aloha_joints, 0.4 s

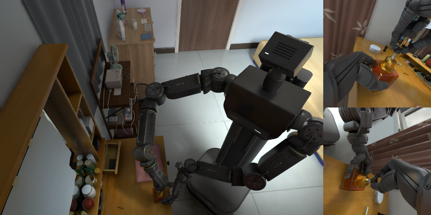R joints 75 45 -93 83 118 -47 -98, 560 -139 875, 39 13 -91, -35 94 -1, 4, tips 13 28 104, 13 51 105, 5 38 53, -9 35 47, -18 35 43. L joints 31 -6 -74 62 -46 -65 169, 550 -132 792, 72 -57 -41, -62 -78 -1, 54, tips 16 -8 105, 16 -76 107, 4 -73 105, -10 -74 102, -23 -72 92. Torso joints 728. Base. Camera 771 92 1805, -47 -46 -75, -70 72 0
[0.536, -0.113, -1.291, 1.088, -0.807, -1.137, 2.941, 0.66, 0.016, -0.008, 0.105, 0.016, -0.076, 0.107, 0.004, -0.073, 0.105, -0.010, -0.074, 0.102, -0.023, -0.072, 0.092, 1.305, 0.779, -1.625, 1.450, 2.062, -0.823, -1.715, 0.05, 0.013, 0.028, 0.104, 0.013, 0.051, 0.105, 0.005, 0.038, 0.053, -0.009, 0.035, 0.047, -0.018, 0.035, 0.043, 0.728, 0.000, 0.000, 0.000]

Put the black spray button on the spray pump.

[0.536, -0.114, -1.291, 1.085, -0.808, -1.138, 2.942, 0.48, 0.012, -0.035, 0.099, 0.016, -0.067, 0.108, 0.004, -0.062, 0.104, -0.010, -0.071, 0.102, -0.024, -0.073, 0.092, 1.306, 0.772, -1.652, 1.433, 2.087, -0.805, -1.744, 0.00, 0.014, 0.040, 0.100, 0.015, 0.040, 0.101, 0.005, 0.037, 0.053, -0.009, 0.035, 0.047, -0.018, 0.035, 0.043, 0.727, 0.000, 0.000, 0.000]
